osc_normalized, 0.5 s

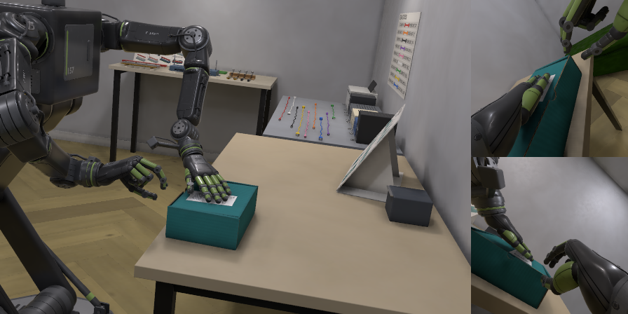R 408 -192 860, 84 10 -54, 54 4 84, 22, tips 15 28 124, 23 65 126, 7 66 126, -10 41 66, -21 39 59. L 484 -85 794, 18 -23 -96, -60 75 -29, 31, tips 56 -104 74, 27 -144 96, 6 -155 100, -17 -146 96, -40 -123 85. Base. Camera 794 -1383 1293, -16 95 -26, 97 20 11

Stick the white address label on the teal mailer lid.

[0.000, 0.000, 0.000, 0.000, 0.000, 0.000, 0.54, 0.000, 0.000, 0.000, 0.000, 0.000, 0.000, 0.000, 0.000, 0.000, 0.000, 0.000, 0.000, 0.000, 0.000, 0.000, 0.037, 0.245, -0.005, 0.005, 0.001, -0.001, 0.44, 0.000, 0.000, 0.000, 0.000, 0.000, 0.000, -0.004, 0.008, 0.002, 0.001, 0.010, 0.011, 0.000, 0.000, 0.000, 0.000, 0.000, 0.000]
